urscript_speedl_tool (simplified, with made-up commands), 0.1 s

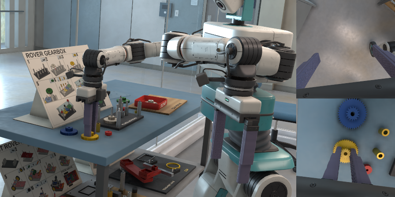R -167 479 1435, 0 100 0, 40 0 92, 21. L 211 357 911, 0 100 0, -26 0 96, 128. Base. Camera 1351, 2 23 97, 100 -8 0

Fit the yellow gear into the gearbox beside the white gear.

right: speedl(in_tool([0.002, -0.002, -0.043, 0.00, 0.00, 0.00]), a=5)
right: rq_move(255)
left: speedl(in_tool([0.000, 0.000, 0.000, 0.00, 0.00, 0.00]), a=5)
left: rq_move(0)
set_base([0.000, 0.000, 0.00])
